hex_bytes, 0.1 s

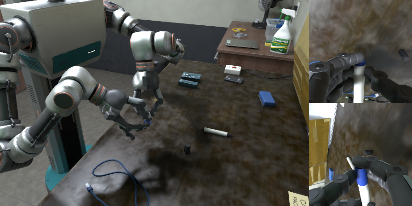R -28 429 603, 82 57 0, -55 81 -21, 12, tips 0 -14 144, 23 -2 143, 0 16 147, -23 78 145. L -18 458 697, 7 95 -30, 100 -8 -3, 12, tips 0 13 145, 23 -5 145, 0 -16 147, -23 -15 148. Base. Camera 1340, 0 52 86, 100 -1 0

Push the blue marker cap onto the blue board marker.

7E0804809800800800FFF800800800800800800800800800800800800800800800800800800FFF800800800800800800800800800800800800800800800
